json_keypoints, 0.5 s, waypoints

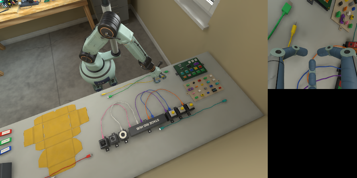R 305 474 75, 32 49 -81, 95 -19 27, 26, tips 0 -21 133, 18 11 132, -18 10 133. Base. Camera 742 89 1019, -42 13 -90, 38 92 -4
{"arm": {"points": [265.9, 415.8, 172.7, 282.9, 478.3, 69.1, 326.4, 469.8, 81.3], "thumb": [0.0, -21.0, 132.9], "index": [18.1, 10.7, 132.5], "middle": [-18.2, 10.2, 133.1]}, "base": [0.0, 0.0, 0.000]}

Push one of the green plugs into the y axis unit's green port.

{"arm": {"points": [204.4, 455.4, 149.7, 194.1, 518.7, 45.7, 236.6, 531.1, 59.3], "thumb": [0.0, -20.9, 132.9], "index": [17.9, 10.7, 132.3], "middle": [-18.2, 10.4, 133.0]}}
